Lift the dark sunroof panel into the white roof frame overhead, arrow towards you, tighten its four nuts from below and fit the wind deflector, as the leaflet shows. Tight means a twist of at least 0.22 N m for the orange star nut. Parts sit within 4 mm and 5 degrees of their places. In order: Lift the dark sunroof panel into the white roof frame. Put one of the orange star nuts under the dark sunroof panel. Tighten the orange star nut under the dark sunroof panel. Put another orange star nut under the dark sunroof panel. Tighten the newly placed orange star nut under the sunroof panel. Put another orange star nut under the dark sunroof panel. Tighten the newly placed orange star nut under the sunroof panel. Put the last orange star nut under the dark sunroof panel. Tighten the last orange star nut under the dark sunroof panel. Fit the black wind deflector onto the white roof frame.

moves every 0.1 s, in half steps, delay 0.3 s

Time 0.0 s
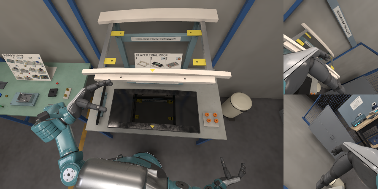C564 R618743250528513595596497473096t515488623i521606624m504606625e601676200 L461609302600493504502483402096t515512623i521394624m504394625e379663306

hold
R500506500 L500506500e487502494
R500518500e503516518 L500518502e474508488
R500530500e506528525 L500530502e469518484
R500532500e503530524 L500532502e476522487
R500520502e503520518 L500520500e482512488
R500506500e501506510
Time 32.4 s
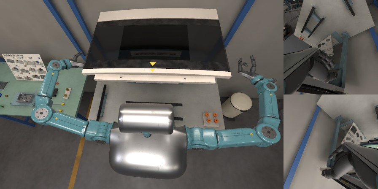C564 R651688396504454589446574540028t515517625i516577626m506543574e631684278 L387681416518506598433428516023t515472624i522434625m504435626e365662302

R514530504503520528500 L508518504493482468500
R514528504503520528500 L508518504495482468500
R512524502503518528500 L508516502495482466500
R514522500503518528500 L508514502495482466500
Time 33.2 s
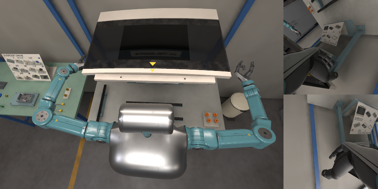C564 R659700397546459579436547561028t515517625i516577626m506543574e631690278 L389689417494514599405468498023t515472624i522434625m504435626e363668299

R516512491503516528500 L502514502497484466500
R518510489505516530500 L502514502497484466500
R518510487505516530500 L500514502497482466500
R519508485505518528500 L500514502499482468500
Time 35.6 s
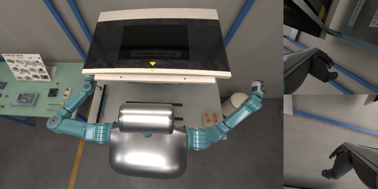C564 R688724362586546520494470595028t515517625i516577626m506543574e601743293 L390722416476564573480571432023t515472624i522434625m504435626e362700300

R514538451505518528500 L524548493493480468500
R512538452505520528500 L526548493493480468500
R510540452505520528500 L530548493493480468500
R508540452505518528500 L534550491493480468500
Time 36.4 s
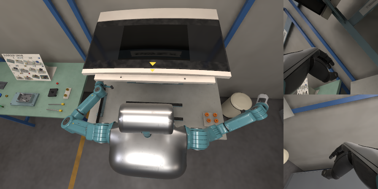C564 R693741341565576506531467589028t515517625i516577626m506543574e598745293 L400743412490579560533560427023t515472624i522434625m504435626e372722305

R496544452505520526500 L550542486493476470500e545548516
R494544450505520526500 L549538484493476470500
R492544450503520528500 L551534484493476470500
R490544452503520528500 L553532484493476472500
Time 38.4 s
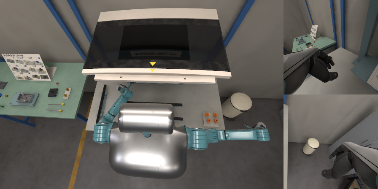C564 R682776305501600500584499555028t515517625i516577626m506543574e595748290 L441766397516585550595502468023t515472624i522434625m504435626e414752313

hold
B500504503
B501514512
B502529524
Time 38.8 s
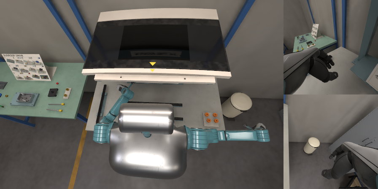C564 R682776304500600500584500554028t515517625i516577626m506543574e595748290 L442766397515585550595501469023t515472624i522434625m504435626e414752313

B503542535
B503552542
B502556545
B502556545
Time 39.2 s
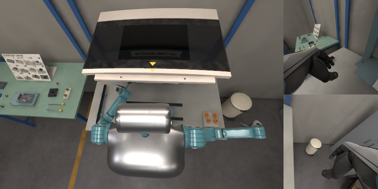C564 R672777315500600500581500558028t515517625i516577626m506543574e582748298 L428766395513585551597501474023t515472624i522434625m504435626e400752309

L502500498 B502550541
B502540534
R504502501 B502527523
B501512511
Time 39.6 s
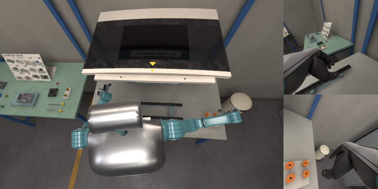C564 R640776341500600500573500569028t515517625i516577626m506543574e554748312 L386766387506585552599501487023t515472624i522434625m504435626e372752298

hold
hold
hold
hold
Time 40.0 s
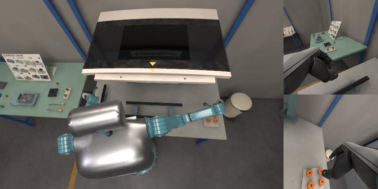C564 R625776351501600500568500573028t515517625i516577626m506543574e545748316 L369766382503585552600501493023t515472624i522434625m504435626e364752294

hold
hold
hold
E495498
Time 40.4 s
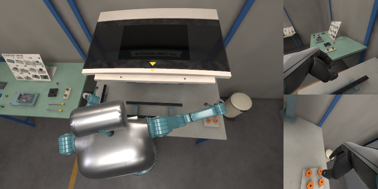C564 R626776350500600500568500573028t515517625i516577626m506543574e545748315 L370766382503585552600501493023t515472624i522434625m504435626e364752294

E474491
E443479
E411468
E388459
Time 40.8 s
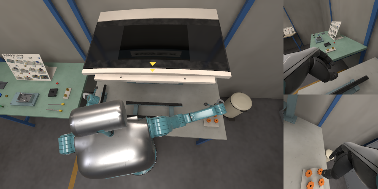C564 R626776350500600500568500573028t515517625i516577626m506543574e545748315 L370766382503585552600501493023t515472624i522434625m504435626e364752294

E381457
E392461
E420471
hold
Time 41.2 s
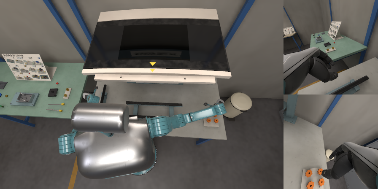C564 R626776350500600500568500573028t515517625i516577626m506543574e545748315 L370766382503585552600501493023t515472624i522434625m504435626e364752294

hold
hold
hold
hold
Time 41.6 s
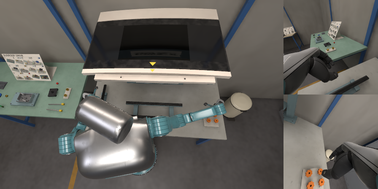C564 R626776350500600500568500573028t515517625i516577626m506543574e545748315 L370766382503585552600501493023t515472624i522434625m504435626e364752294

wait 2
R500502500 L500502500
R500510500e503514489 L500512500e500510500
R500524500e507530480 L500526500e498526501
R500538500e507544477 L500538500e499540503
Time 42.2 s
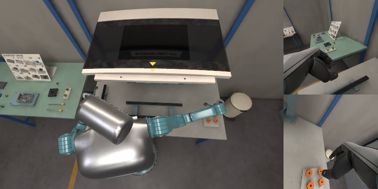C564 R626776350500600500568500573028t515517625i516577626m506543574e545748315 L370766382503585552600501493023t515472624i522434625m504435626e364752294

R500548500e506548478 L500548500e500546500
R500554500e504548479 L500556500e501548497
R500550500500500500500e504546484 L500550500e500546500
R500548500e504544486 L500546500e498546501
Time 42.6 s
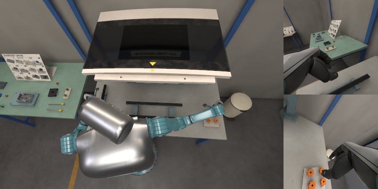C564 R626784350500600500568500573028t515517625i516577626m506543574e546756311 L370774382503585552600501493023t515472624i522434625m504435626e364760294

R500544500e505544488 L500544500e499544503
R500542500e504544491 L500544500e499544503
R500540500e505542492 L500540500e498544504
R500542500e504542491 L500542500e498544504
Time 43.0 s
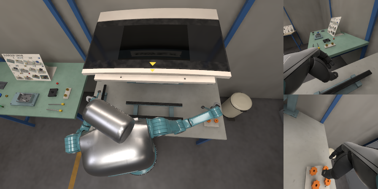C564 R626794350500600499568500573028t515517625i516577626m506543574e547766308 L371785382503585552600501493023t515472624i522434625m504435626e364769294

R500542500e505542488 L500542500e499544503
R500540500e505542488 L500542500e499544503
R502540499e506540487 L500540500e498544504
R500534500e508540486 L500534500e497544506
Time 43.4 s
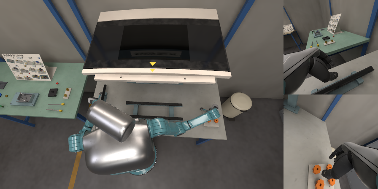C564 R626803350500600500568500573028t515517625i516577626m506543574e548775306 L371794382503585552600501493023t515472624i522434625m504435626e363779294

R500524500e510534485 L500522500e496538509
Re508516486
hold
L500498500
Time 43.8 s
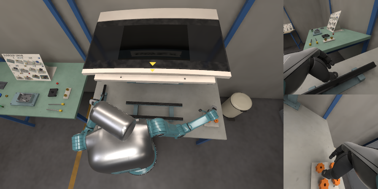C564 R626810350500600500568500573028t515517625i516577626m506543574e549783303 L371801382503585552600501493023t515472624i522434625m504435626e363788295

hold
hold
R500502500
R500508500
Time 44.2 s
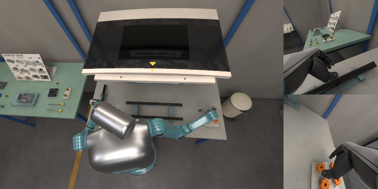C564 R626810350500600500568500573028t515517625i516577626m506543574e550783302 L370800382503585552600501493023t515472624i522434625m504435626e363788296

R499514498
R499526498
R499536498
R499540498
R499536498
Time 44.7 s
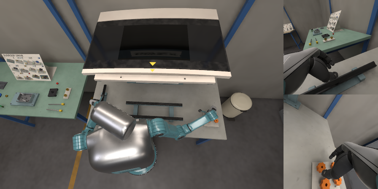C564 R626812350500600500568500573028t515517625i516577626m506543574e549784302 L370800382503585552600501493023t515472624i522434625m504435626e363788296

R500530500502502499500
R500526500
R500518500500500500500
R500512500
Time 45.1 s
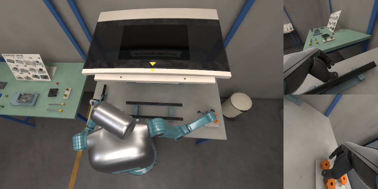C564 R626820350500600500569500573028t515517625i516577626m506543574e547785301 L371800382503585552600501493023t515472624i522434625m504435626e363788296

hold
R500502500
hold
Rt500506500i499494500
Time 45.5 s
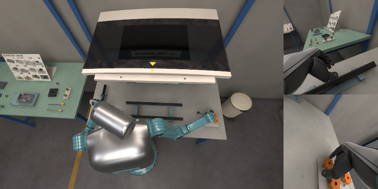C564 R626823350500600500569500573028t515517625i516577626m506543574e547785302 L371800382503585552600501493023t515472624i522434625m504435626e363788296

hold
Rt500506500i500493500
Rt500505500i500492500
Rt500505500i500492500
Rt500501500i500497499
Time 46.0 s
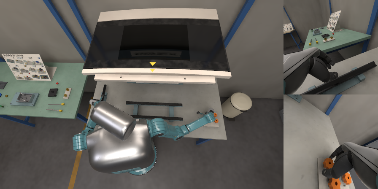C564 R626823350500600500569500573021t515521625i515572626m506543574e547785302 L370800382503585552600501493023t515472624i522434625m504435626e363788296

Rt500504499i501493498m500500499
Rt501509498i502490497m500500497
Ri502490497
Rt501511498i501489498m500500497
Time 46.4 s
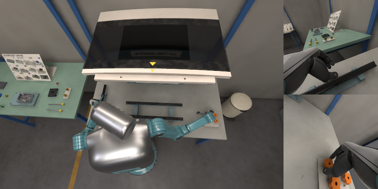C564 R626823350500600500569500573018t515523625i515568626m506543574e547785302 L370800382503585552600501493023t515472624i522434625m504435626e363788296

Rm500500497
Rm500500497
Ri501489497m500500497
R500498500
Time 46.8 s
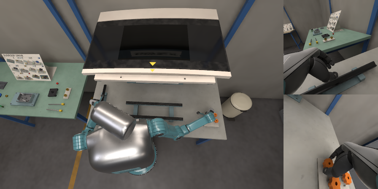C564 R626823350500600500569500573016t515524625i515567626m506544571e547785302 L371800382503585552600501493023t515472624i522434625m504435626e363788296

R500492500m500500497
R500484500
R501470502500500496500t501510498m500500497
R502460503498500492500
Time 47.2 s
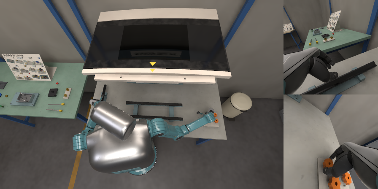C564 R626823350500600500569500573016t515524625i515567626m506544567e547785302 L371800382503585552600501493023t515472624i522434625m504435626e363788296

R504452507494498485500
R507450512491496477500t500510498m500501499
R507452517489496469500
R505454520487496466500
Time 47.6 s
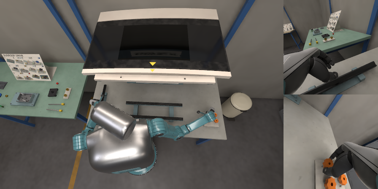C564 R626816350504600499569498573016t515524625i515567626m506544564e547785301 L370800382503585552600501493023t515472624i522434625m504435626e363788296

R500454523486494464500
R497452527484492465500
R494452529484490465500
R491450533484490465500
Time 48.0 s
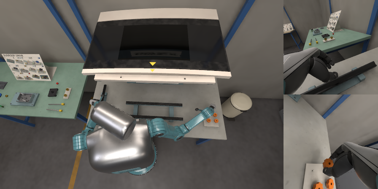C564 R629806354526596491565490575017t515524625i515567626m506545563e546786301 L370800382503585552600501493023t515472624i522434625m504435626e363788296

R486452536484488465500
R483452538482488466500
R480454537482488466500
R477454539483488468500
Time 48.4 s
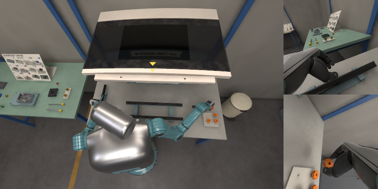C564 R628795360550585482556484581017t515524625i515567626m506545563e546786301 L371800382503585552600501493023t515472624i522434625m504435626e363788296

R475456540482488469500
R473456541479490468500
R470458541479490468500
R469458539479490468500
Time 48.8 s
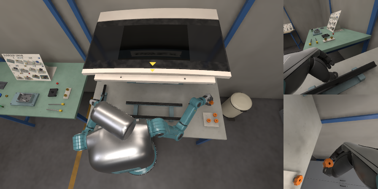C564 R624785368571567478544483588017t515524625i515567626m506545563e546785302 L371800382503585552600501493023t515472624i522434625m504435626e363788296

R469460539479490468500
R468460540479490468500
R467462538479492468500
R468464537479494468500
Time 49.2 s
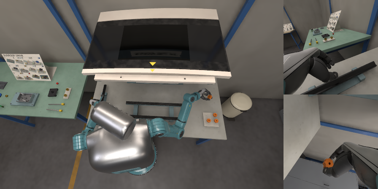C564 R619775376585545474534488593017t515524625i515567626m506545563e548784305 L370800382503585552600501493023t515472624i522434625m504435626e363788296

R468464537479494468500
R467462535479496468500
R466462534479496468500
R466464534478498467500
